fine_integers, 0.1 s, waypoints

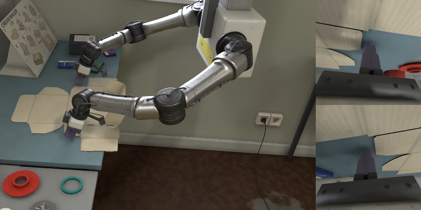R 658 -116 26, 34 -3 -94, 9 100 0, 0. L 694 287 26, 35 -3 -94, 9 100 0, 0. Base. Camera 642 1431 965, -20 -80 -57, -98 18 10
65842,-11619,2553,1214,27859,-232,0,69414,28699,2600,1255,27835,-170,0,0,0,0

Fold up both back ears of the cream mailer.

66020,-10635,1553,1204,27931,-309,140,69271,27911,1600,1234,27934,-161,139,49,-11,6
